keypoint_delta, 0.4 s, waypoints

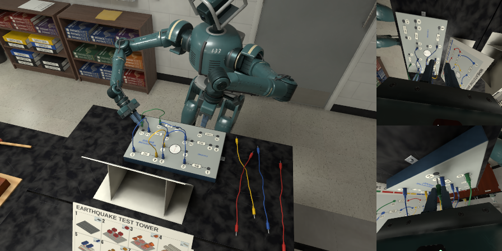R -234 990 941, 62 65 -44, 57 1 82, 12. L 79 708 687, -14 99 5, -35 -1 -94, 26. Base. Camera 1883, 1 73 68, 100 -2 0

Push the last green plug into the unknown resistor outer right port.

R501507499506500510493499491 L500500500 B500500500
